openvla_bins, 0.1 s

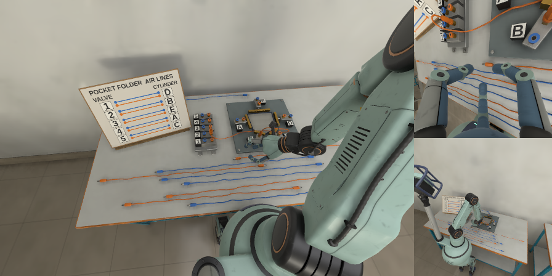R 197 53 708, -53 18 83, 72 61 33, 42, tips 0 -29 147, 25 14 146, -25 14 147. Base. Head -5 60. Camera 1551, 0 -50 -86

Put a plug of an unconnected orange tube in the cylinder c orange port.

124 137 139 132 122 133 75 128 128 128 128 128 128 128 128 128 128 128 128 128 128
